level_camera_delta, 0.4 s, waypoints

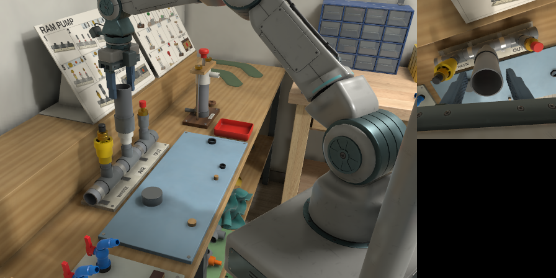R -223 389 981, -1 100 0, 49 0 87, 63. Base. Camera 1433, 2 48 88, 100 -4 0

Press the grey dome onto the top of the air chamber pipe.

R519455468500501499503 B500500500
